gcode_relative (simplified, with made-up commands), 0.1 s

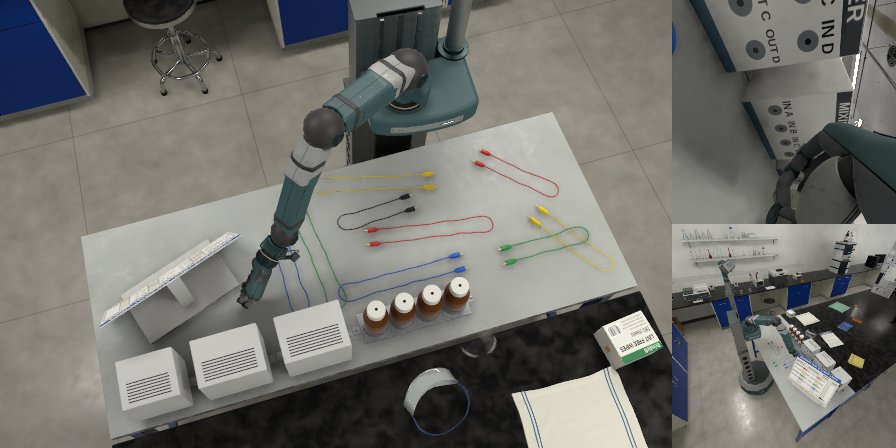R 475 -557 63, -3 -66 -75, 94 -27 20, 0, tips 17 39 106, 20 51 108, 6 44 68. Base. Camera 1148 -359 1943, -41 5 -91, 19 98 -3

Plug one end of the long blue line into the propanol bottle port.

G91 G1 X3.0 Y-14.0 Z-7.7 A0.1 B0.1 C-0.4 S0.1
